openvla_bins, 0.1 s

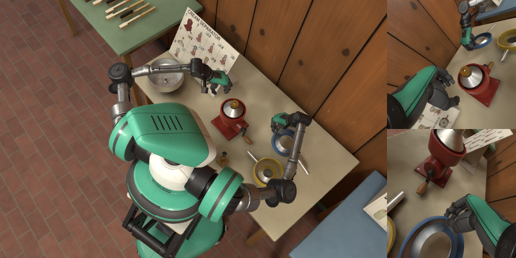R 417 9 1573, 8 58 81, -56 -65 52, 0, tips 17 39 124, 28 50 124, 5 53 125, -12 49 122, -28 51 110. L 128 -177 1486, 6 43 90, -99 16 -1, 34, tips 15 -21 124, 21 -70 126, 4 -71 125, -13 -71 122, -27 -74 109. Base. Camera 1502, 1 -45 -89

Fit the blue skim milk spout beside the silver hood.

128 123 120 127 135 141 0 128 128 128 128 128 128 128 128 128 128 128 128 128 128 128 112 122 137 128 131 127 84 128 131 128 128 128 128 128 127 128 128 128 128 128 128 128 128 128 128
